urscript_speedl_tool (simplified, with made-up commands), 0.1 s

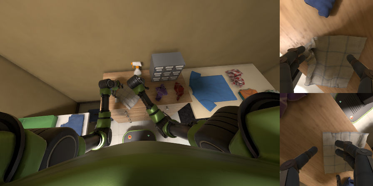R 1 733 400, 0 100 0, -54 0 -84, 40, tips 0 -29 145, 12 28 146, -12 28 146. L -202 787 417, 0 100 0, 55 0 83, 98, tips 0 58 145, 12 -57 147, -12 -57 147. Base. Camera 1015, 0 89 46, 100 0 0

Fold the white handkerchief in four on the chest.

right: speedl(in_tool([-0.022, 0.086, 0.047, 0.00, 0.00, 0.00]), a=5)
right: rq_move(155)
right: set_thumb([0.000, 0.000, 0.000])
right: set_index([0.000, 0.000, 0.000])
right: set_middle([0.000, 0.000, 0.000])
left: speedl(in_tool([0.000, 0.000, 0.000, 0.00, 0.00, 0.00]), a=5)
left: rq_move(57)
left: set_thumb([0.000, 0.000, 0.000])
left: set_index([0.000, 0.000, 0.000])
left: set_middle([0.000, 0.000, 0.000])
set_base([0.000, 0.000, 0.00])
